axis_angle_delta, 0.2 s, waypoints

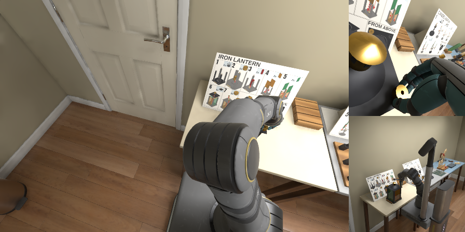R 412 -81 197, 0 1 -100, 54 -84 -1, 18, tips 12 23 104, 19 55 105, 5 53 105. Base. Head 16 56. Camera 7 179 748, 54 15 -83, 28 -96 0

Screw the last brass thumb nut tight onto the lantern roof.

position: 0.0 0.1 -0.1; rotation: 0.00 0.00 -1.00 35.5; gripper: 0.4; thumb: 0.3 1.3 -0.4; index: 0.0 -0.6 -0.2; middle: 0.0 -0.5 -0.2
base: 0.0 0.0 0.0
head: -0.1 0.0
